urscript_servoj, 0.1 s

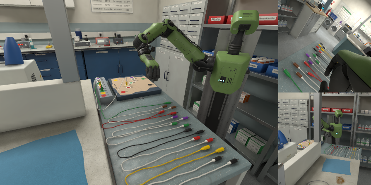R joints -17 134 88 54 97, 514 -330 139, 14 7 -99, 50 86 13, 6, tips 18 32 106, 18 62 108, 6 43 74, -10 40 66. Torso joints 467. Base. Camera 1123 -36 411, -76 -46 -45, -52 85 1
servoj([-0.3002, 2.3448, 1.5403, 0.9502, 1.6857])
rq_move(239)
set_thumb([0.018, 0.032, 0.106])
set_index([0.018, 0.062, 0.108])
set_middle([0.006, 0.043, 0.074])
set_ring([-0.010, 0.040, 0.066])
set_torso([0.467])
set_base([0.000, 0.000, 0.0000])

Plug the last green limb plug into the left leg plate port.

servoj([-0.3021, 2.3473, 1.5374, 0.9522, 1.6862])
rq_move(238)
set_thumb([0.018, 0.031, 0.106])
set_base([0.000, 0.000, -0.0321])
